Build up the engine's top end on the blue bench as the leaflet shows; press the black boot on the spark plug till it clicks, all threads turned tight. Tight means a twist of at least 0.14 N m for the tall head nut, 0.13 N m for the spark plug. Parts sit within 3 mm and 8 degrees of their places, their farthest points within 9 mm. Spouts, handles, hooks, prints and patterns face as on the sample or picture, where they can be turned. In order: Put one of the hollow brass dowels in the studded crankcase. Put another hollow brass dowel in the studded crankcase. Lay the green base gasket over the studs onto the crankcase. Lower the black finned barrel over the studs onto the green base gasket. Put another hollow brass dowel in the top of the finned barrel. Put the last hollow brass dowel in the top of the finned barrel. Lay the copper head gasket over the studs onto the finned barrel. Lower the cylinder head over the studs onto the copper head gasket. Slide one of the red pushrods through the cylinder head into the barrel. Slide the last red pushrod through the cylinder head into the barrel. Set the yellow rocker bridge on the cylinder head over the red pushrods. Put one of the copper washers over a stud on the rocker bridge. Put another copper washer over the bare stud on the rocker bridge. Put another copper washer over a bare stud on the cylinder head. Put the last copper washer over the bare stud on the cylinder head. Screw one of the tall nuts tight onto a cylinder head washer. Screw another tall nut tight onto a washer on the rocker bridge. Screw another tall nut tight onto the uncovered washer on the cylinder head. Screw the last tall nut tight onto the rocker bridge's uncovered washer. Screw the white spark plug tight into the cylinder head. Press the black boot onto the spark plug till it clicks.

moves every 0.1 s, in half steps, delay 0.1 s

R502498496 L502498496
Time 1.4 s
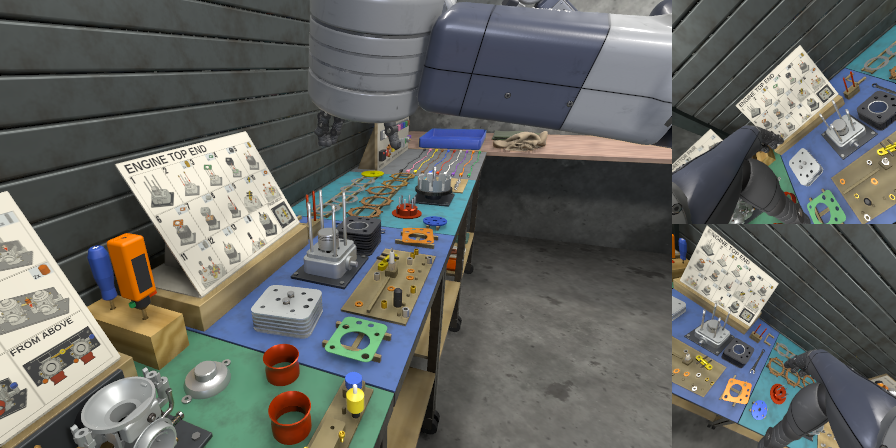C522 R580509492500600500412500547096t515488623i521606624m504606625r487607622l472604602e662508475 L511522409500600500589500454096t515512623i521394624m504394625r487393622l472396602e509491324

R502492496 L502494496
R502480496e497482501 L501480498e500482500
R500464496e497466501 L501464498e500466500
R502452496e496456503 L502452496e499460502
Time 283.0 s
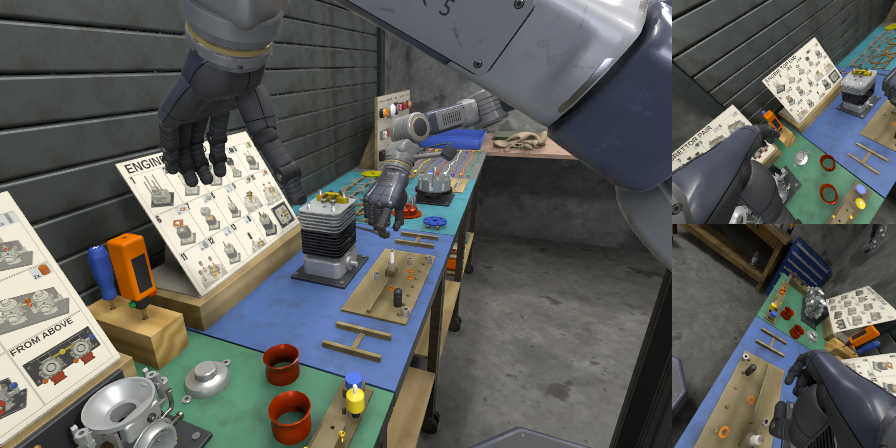C522 R527581435500600500444500417014t517526606i517568608m506544574r490541565l478539559e599521508 L479521339512598513572500431096t515523617i521383618m504383619r487383615l472385594e553510291

R502572501
R502560501
R504550502
R504542502
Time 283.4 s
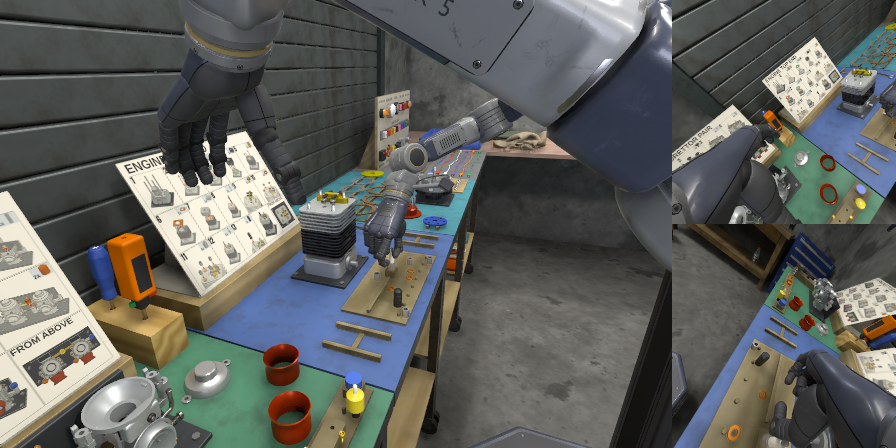C522 R527596435500600500444500417014t517526606i517568608m506544574r490540566l478539559e601529504 L479521339512598513572500431096t515523617i521383618m504383619r487383615l472385594e553510291

R502536501
R502530501
R502516501
hold
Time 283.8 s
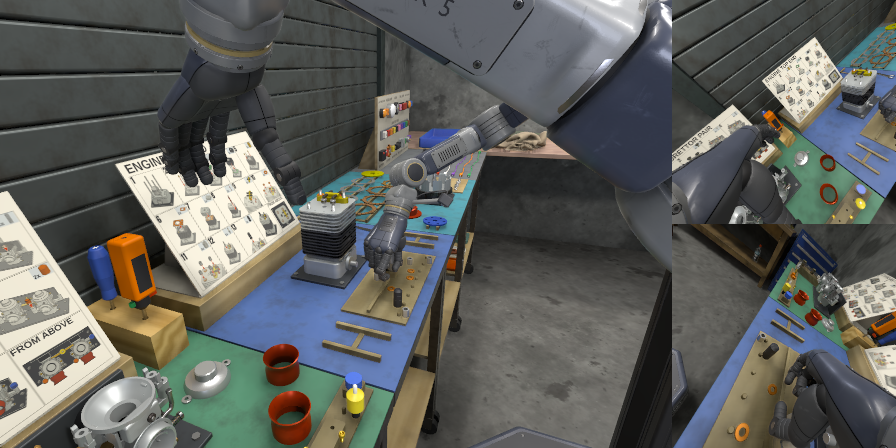C522 R527604435500600500444500417014t517526606i517568608m506544574r490540566l478539559e602533501 L479521339512598513572500431096t515523617i521383618m504383619r487383615l472385594e553510291

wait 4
R502498501
hold
hold
R503506490e491498496
R504516482
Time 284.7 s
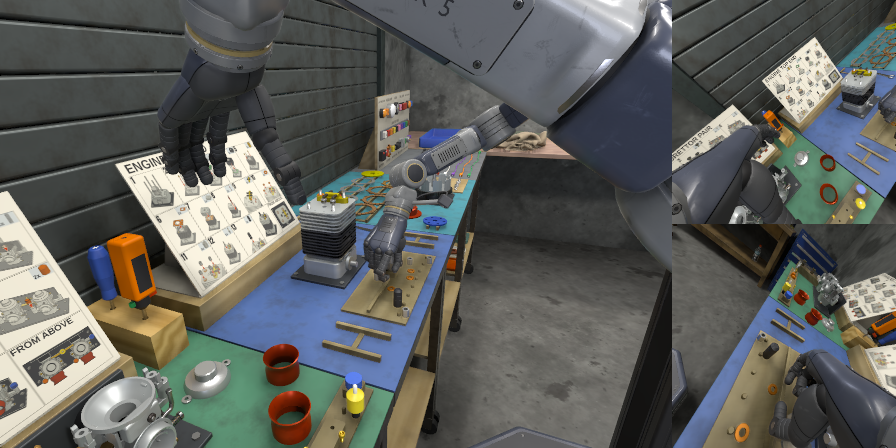C522 R527604435500600500444500417014t517526606i517568608m506544574r490540566l478539559e602534500 L479521339512598513572500431096t515523617i521383618m504383619r487383615l472385594e553510291

R505520485
R503522493
R503522499
R502518501
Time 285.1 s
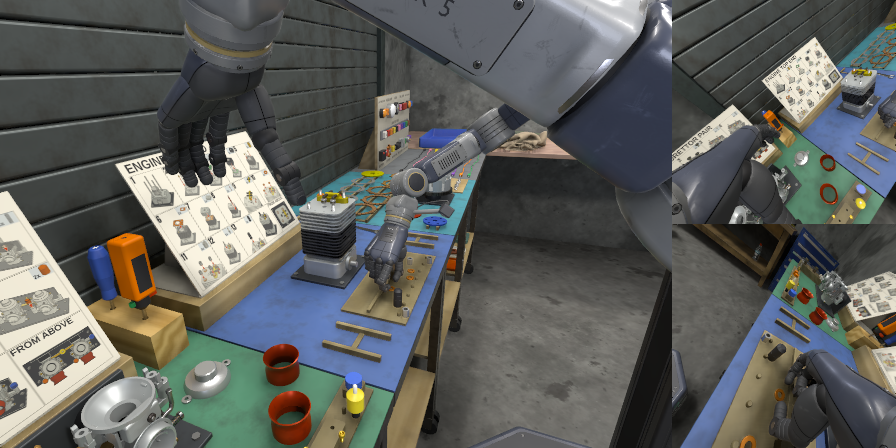C522 R527609432500600500444500417014t517526606i517568608m506544574r490540566l478539559e600535498 L479521339512598513572500431096t515523617i521383618m504383619r487383615l472385594e553510291

R502510501
hold
hold
Rt500504500i500496500
R504500502t500505500i500495500
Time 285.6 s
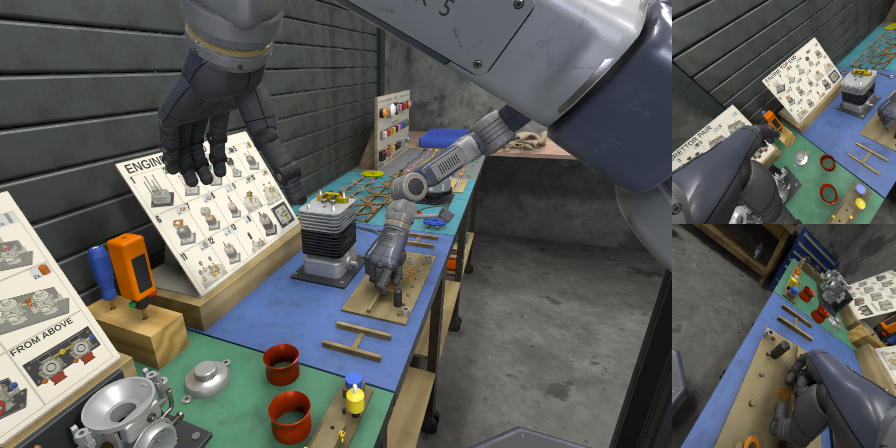C522 R527611432500600500444500417014t517526606i517567608m506544574r490540566l478539559e600536497 L479521339512598513572500431096t515523617i521383618m504383619r487383615l472385594e553510291

hold
Ri501495500
Ri501495500
Rt500501500
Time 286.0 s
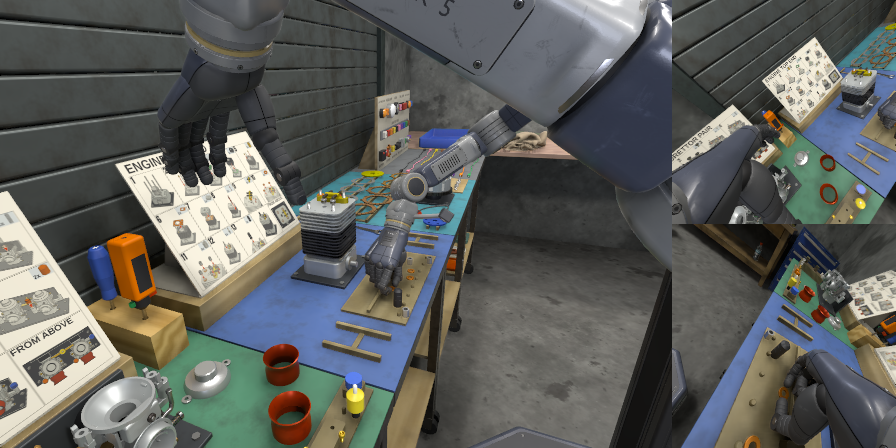C522 R527611432500600500444500417006t517531606i518562607m506544574r490540566l478539559e600536497 L479521339512598513572500431096t515523617i521383618m504383619r487383615l472385594e553510291

Rt500502500i500495500
Rt500500499i500499499r500500499
Rt500503498i500497498m500500497r500500497l501500498
R504500502
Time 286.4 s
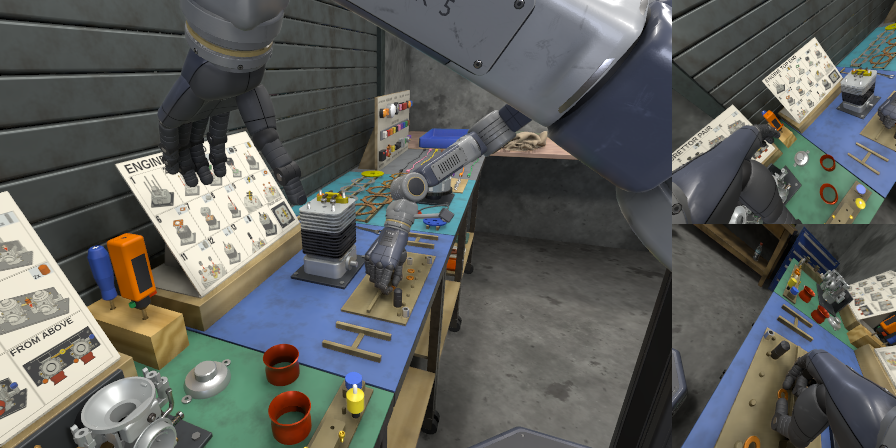C522 R527611432500600500444500417005t517531607i518559607m506544574r490540566l478539559e600536497 L479521339512598513572500431096t515523617i521383618m504383619r487383615l472385594e553510291

Rt501505498i501497499m500500497r500500497l501500497
Rt501504498i501496499m500500497r500500497
Rm500500497l501500498
Rm500500497r500500497l500500498
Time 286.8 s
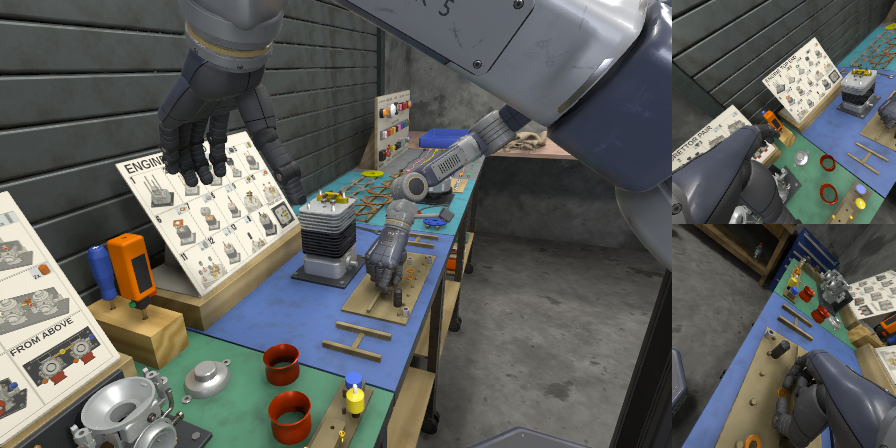C522 R528611432500600500444500417005t517532607i519560607m506544570r490540562l479539556e601536497 L479521339512598513572500431096t515523617i521383618m504383619r487383615l472385594e553510291

hold
R503496499m500500497r500501497l500501498
R503480499
R502458501
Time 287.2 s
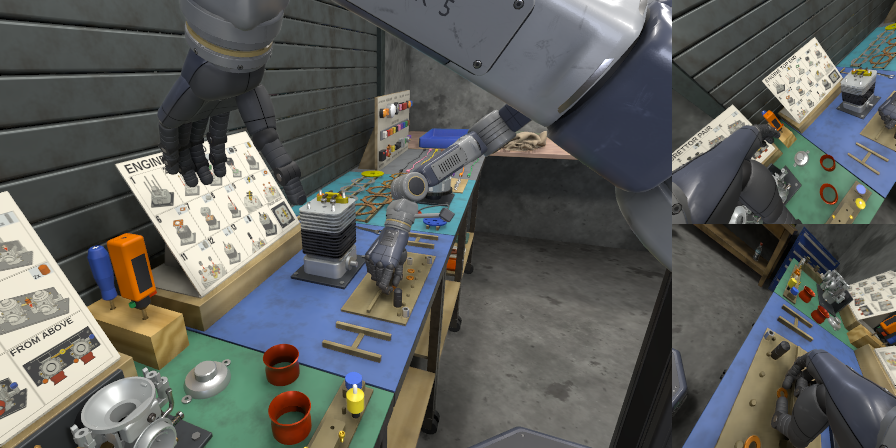C522 R528610432500600500444500417004t518533606i519560608m507544567r490540559l479540554e601536497 L479521339512598513572500431096t515523617i521383618m504383619r487383615l472385594e553510291

R501430503m500501498r500501499l500501499e492468525
R500410504e490458531
R493402514e489454528
R481402526r500501499e486454524
